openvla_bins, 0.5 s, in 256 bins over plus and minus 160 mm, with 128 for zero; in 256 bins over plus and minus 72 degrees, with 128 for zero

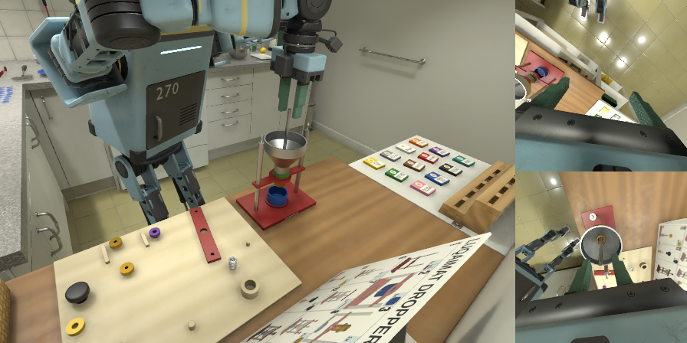R 72 -140 584, -7 82 56, 59 49 -64, 36. L 97 -377 818, -6 83 56, 48 -46 74, 110. Base. Camera 488, 6 -83 -56

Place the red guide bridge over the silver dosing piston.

105 127 107 130 109 115 84 128 128 128 128 128 128 255 128 128 128
